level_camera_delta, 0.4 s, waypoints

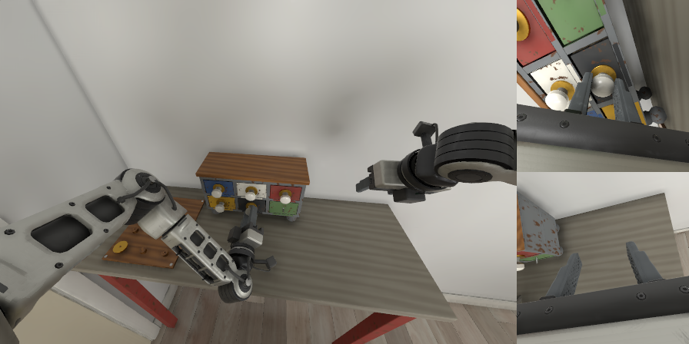R 282 290 306, 7 82 56, 99 0 -11, 62. L -26 449 361, 12 0 99, -60 80 8, 29. Base. Camera 527, 0 62 79, 100 0 0

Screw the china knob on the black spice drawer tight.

R500500500 L499500501500499505496 B500500500
